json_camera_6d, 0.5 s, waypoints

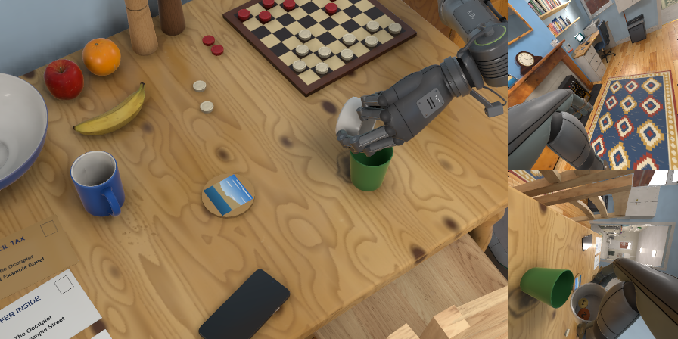R 178 -79 1208, -66 1 75, -53 70 -48, 67, tips 19 12 148, 29 96 149, 8 97 149, -12 51 67, -26 49 61. L 945 232 780, 3 60 80, 20 -79 58, 114, tips 18 13 147, 25 -124 148, 5 -124 149, -15 -125 145, -33 -123 122. Camera 1816, -3 -60 -80
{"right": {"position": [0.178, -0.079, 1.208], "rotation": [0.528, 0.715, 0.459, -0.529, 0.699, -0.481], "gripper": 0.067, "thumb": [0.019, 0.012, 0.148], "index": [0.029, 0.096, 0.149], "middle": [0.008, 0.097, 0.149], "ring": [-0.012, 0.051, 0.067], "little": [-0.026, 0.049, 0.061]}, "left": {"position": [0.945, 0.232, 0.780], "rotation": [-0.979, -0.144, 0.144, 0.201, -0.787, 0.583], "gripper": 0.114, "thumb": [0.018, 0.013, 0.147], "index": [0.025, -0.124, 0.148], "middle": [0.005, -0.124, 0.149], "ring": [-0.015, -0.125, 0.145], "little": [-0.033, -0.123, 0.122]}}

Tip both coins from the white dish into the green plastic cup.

{"right": {"position": [0.194, -0.072, 1.201], "rotation": [0.215, 0.658, 0.721, -0.535, 0.697, -0.477], "gripper": 0.052, "thumb": [0.019, 0.029, 0.146], "index": [0.028, 0.087, 0.148], "middle": [0.007, 0.089, 0.147], "ring": [-0.012, 0.051, 0.066], "little": [-0.025, 0.049, 0.061]}, "left": {"position": [0.945, 0.232, 0.780], "rotation": [-0.979, -0.145, 0.143, 0.201, -0.786, 0.584], "gripper": 0.114, "thumb": [0.018, 0.013, 0.147], "index": [0.025, -0.124, 0.148], "middle": [0.005, -0.124, 0.149], "ring": [-0.015, -0.125, 0.145], "little": [-0.033, -0.123, 0.122]}}
